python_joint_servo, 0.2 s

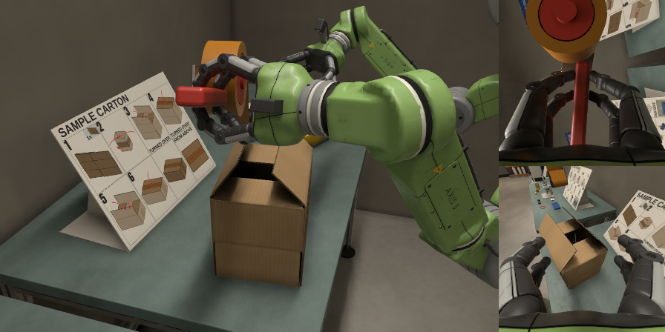R joints 21 -20 63 88 106 -118 81, 522 -118 308, 49 79 -37, 85 -53 0, 109, tips 18 -63 147, 18 62 147, -18 62 147, -18 -62 147. L joints 40 9 44 92 100 -102 -16, 598 324 440, 87 -48 -14, 1 30 -95, 15, tips 18 16 145, 18 -15 145, -18 -16 145, -18 15 145. Torso joints 662. Base. Camera 452 887 651, 15 -87 -47, -99 -17 -1
right.servo_j([0.359, -0.354, 1.097, 1.538, 1.847, -2.058, 1.417])
right.gripper.move(0.109)
right.move_thumb(0.018, -0.063, 0.147)
right.move_index(0.018, 0.062, 0.147)
right.move_middle(-0.018, 0.062, 0.147)
right.move_ring(-0.018, -0.062, 0.147)
left.servo_j([0.690, 0.154, 0.764, 1.610, 1.737, -1.783, -0.283])
left.gripper.move(0.015)
left.move_thumb(0.018, 0.016, 0.145)
left.move_index(0.018, -0.015, 0.145)
left.move_middle(-0.018, -0.016, 0.145)
left.move_ring(-0.018, 0.015, 0.145)
torso.move(0.662)
base.move(0.000, 0.000, 0.000)

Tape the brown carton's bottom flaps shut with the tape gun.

right.servo_j([0.361, -0.354, 1.096, 1.537, 1.849, -2.059, 1.415])
right.move_middle(-0.018, 0.063, 0.146)
left.servo_j([0.686, 0.149, 0.769, 1.613, 1.735, -1.784, -0.267])
left.gripper.move(0.000)
left.move_thumb(0.018, -0.013, 0.130)
left.move_index(0.018, 0.025, 0.118)
left.move_middle(-0.018, 0.025, 0.119)
left.move_ring(-0.018, -0.022, 0.123)
